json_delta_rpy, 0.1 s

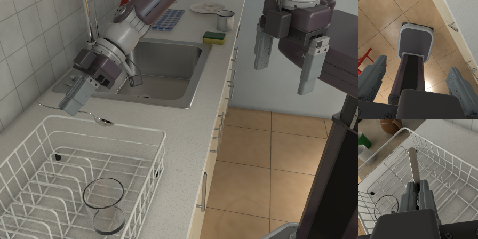R 670 -238 239, 79 24 -56, 17 -97 -17, 8. L 350 13 338, 0 0 -100, 0 -100 0, 94. Camera 776 355 616, -43 -69 -59, -85 53 0

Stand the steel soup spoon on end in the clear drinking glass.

{"right": {"position": {"x": 5.9, "y": 22.5, "z": 1.7}, "rotation": {"roll": 0.3, "pitch": -2.8, "yaw": 3.0}, "grip": 0.00}}
